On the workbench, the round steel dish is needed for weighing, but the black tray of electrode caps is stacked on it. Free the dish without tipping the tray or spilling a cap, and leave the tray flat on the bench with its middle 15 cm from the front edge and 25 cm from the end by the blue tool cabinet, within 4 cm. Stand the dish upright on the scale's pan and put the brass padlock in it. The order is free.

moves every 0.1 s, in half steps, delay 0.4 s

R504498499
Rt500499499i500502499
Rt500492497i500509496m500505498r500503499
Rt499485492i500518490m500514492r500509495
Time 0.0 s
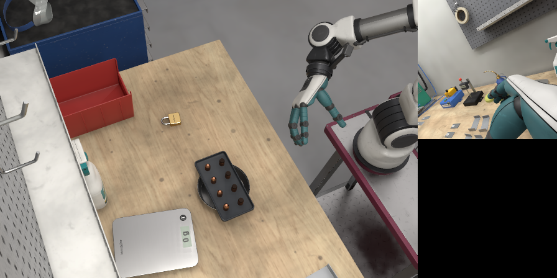C560 R579751402538548421411494454096t515488623i521606624m504606625r487607622e665687440

Rt501480487i500521486m500516489r500516490
Rt501484488i500516488m500515488r500517488
Rt499491492i500509490m500509492r500511491
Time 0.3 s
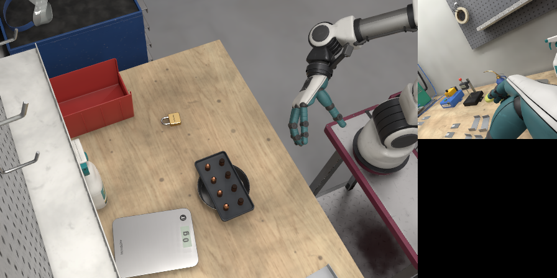C560 R579751402538548421411494454096t515488623i521606624m504606625r487607622e665687440

Rt499495495i500505494m500508494r500507494
Rt500498497r500505495
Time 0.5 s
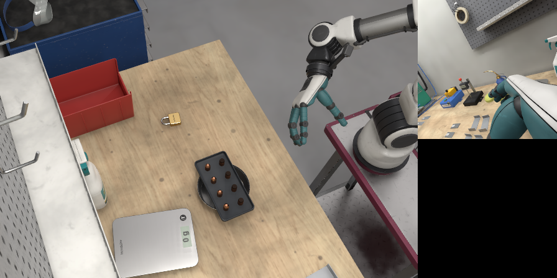C560 R579751402538548421411494454096t515481620i521612622m504612623r487610620e665687440

Rt500499499i500499501m500501500r500502499
R493504498505500503500t500508508i500488510m500488510r500488509
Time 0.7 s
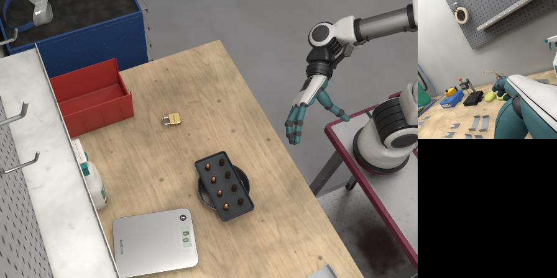C560 R579751402538548421411494454096t516470612i521625613m504623615r487622613e665687440

R480514494512502505500t500513510m500487510r500488510
R469524491518502508500t500512508i500488508m500488508r500489508
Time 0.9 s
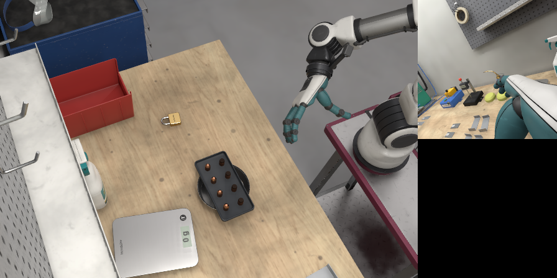C560 R579751402538548421411494454096t515465608i521629608m504627610r487627608e665687440

R460532487523502511500t500507504i500496502m500497501
R450540487528504512500t500502501i500496502m500498500
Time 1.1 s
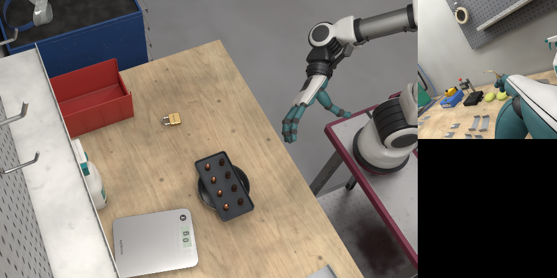C560 R579751402538548421411494454096t515464607i521629607m504630609r487629606e665687440

R445544486530504513500t500495497i500499501m500499501
R443546485530504515500t500497498
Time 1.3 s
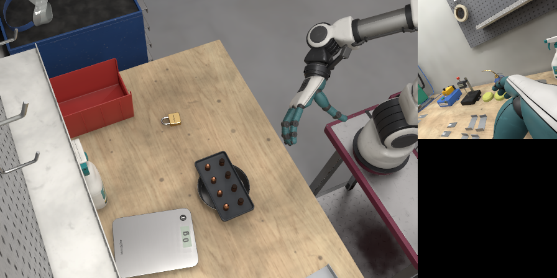C560 R576753402536552423411494454096t515471614i521621615m504621617r487620613e664686440

R440548483533504517500t500501500
R439550484535504516500t500504502
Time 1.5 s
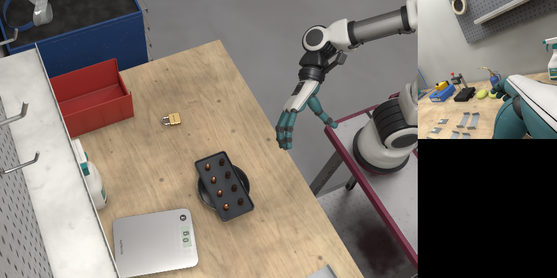C560 R571757401534559427411495454096t515477617i521616618m504616619r487616616e660686439

R440550483533504517500t500507504i500496502m500498501
R440550482533504517500t500514505i500491504m500495501
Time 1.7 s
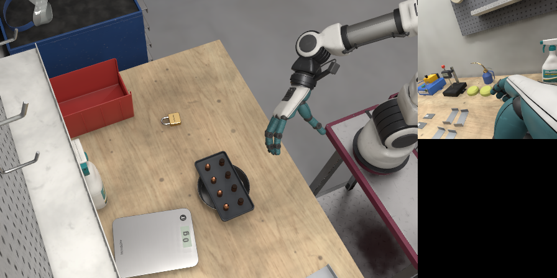C560 R565763400530569434411496455096t515476617i521615618m504616619r487616616e656685439

R440552482533504517500t501500500i500501500m500501500
R440552483532504515500t500496498m500502499
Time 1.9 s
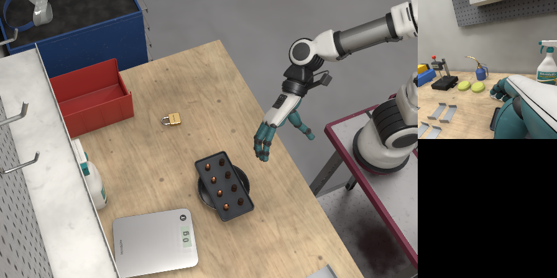C560 R558769398525578442411496455096t515475616i521615619m504615620r487616616e651685438

R440554483532504515500
R447548484528504514500
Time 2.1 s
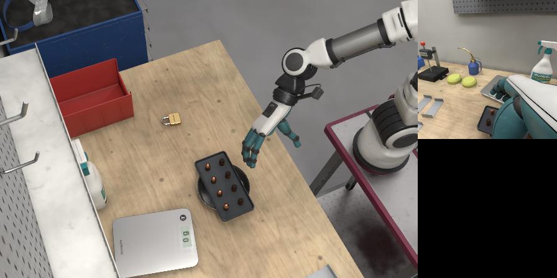C560 R551775397520585452410497456096t515479618i521614619m504615620r487616616e646685436

R456542488524504513500
R464536488521502511500
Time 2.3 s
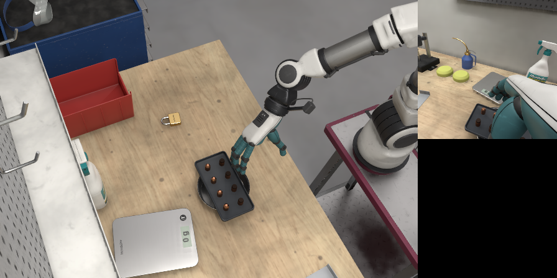C560 R544781396515592463410497456096t515486621i521609621m504612621r487616616e640685435

R471528491516502508500
R484516494510502506500
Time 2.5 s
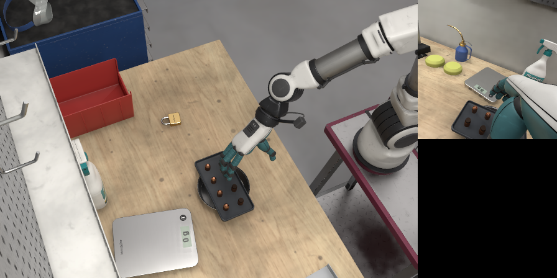C560 R536788395510596474410498457096t515480618i521615619m504615620r487616616e633686432

R495506497
hold
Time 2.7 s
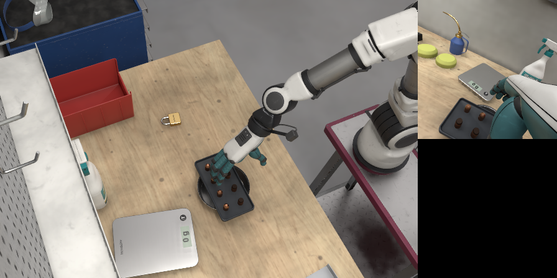C560 R531793394506598483409498458096t515479618i521615619m504615620r487616616e628687430

hold
hold
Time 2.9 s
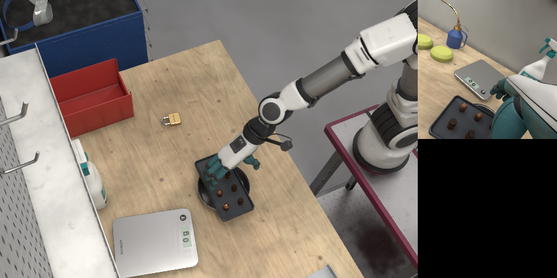C560 R527796393503599489409498459096t515479618i521615619m504615620r487616616e624688428

hold
R504496499
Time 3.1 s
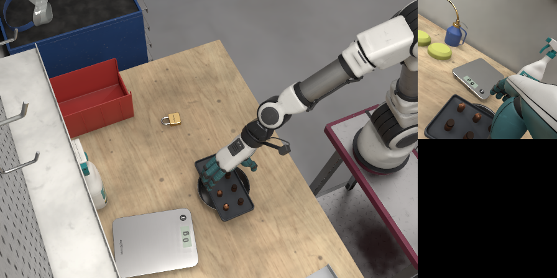C560 R526798393501600491409497459096t515479618i521615619m504615620r487616616e623688428

R506494499
hold
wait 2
